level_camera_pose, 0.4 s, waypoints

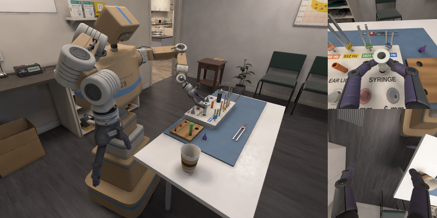R -138 383 363, 0 100 0, 41 0 91, 126, tips 0 -74 146, 0 74 147. L 274 523 981, 65 57 -50, -60 -1 -80, 16, tips 0 16 146, 0 -17 146. Base. Camera 634, 1 49 87, 100 -2 0
R465596341500600500541500591126t500500500i500500500 L568631495565557450440499420016t500500500i500500500 B500500500

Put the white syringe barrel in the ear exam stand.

L568633495565557450439499421001t500489496i500518493
